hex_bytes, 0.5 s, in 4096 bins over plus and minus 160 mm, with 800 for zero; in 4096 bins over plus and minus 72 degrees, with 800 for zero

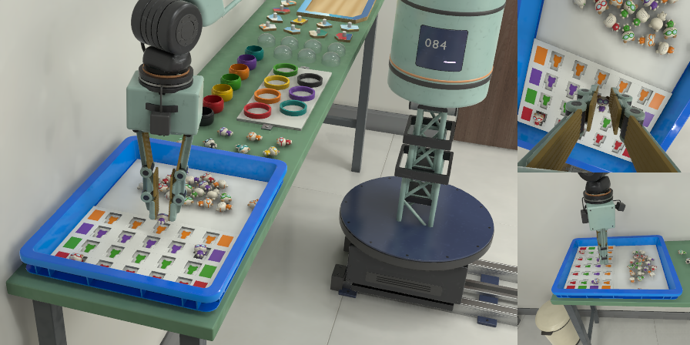R -149 770 1172, -4 100 -3, 100 4 -5, 21. Camera 847, 1 51 86, 100 -3 0

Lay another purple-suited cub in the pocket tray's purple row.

73392F8D57E17E7925E41
